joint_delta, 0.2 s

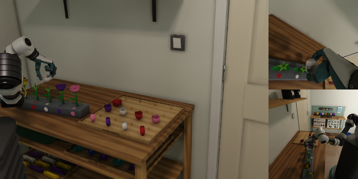R joints 50 -12 75 -41 -100 45, 607 -218 206, 0 -1 -100, 59 -81 0, 50, tips 15 12 124, 23 77 125, 6 77 125, -9 41 61, -21 40 55. Torso joints 380. Base. Camera -957 -462 693, 92 -14 -37, -17 -98 -5

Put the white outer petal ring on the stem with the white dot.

R492497495499510508485t500505500i500498500m500497499r500500500l500500500 B500500500
